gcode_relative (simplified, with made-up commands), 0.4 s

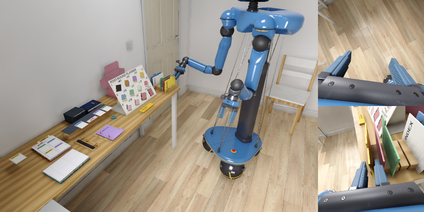R 494 -364 101, 69 49 -53, 57 -82 0, 20. L 444 457 142, 39 25 -89, 10 -97 -23, 94. Base. Camera 1131 1431 919, -22 -83 -51, -96 27 -4

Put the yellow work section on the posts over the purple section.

T1 G91 G1 X0.5 Y0.4 Z0.3 A0.0 B0.0 C0.0 S0.1
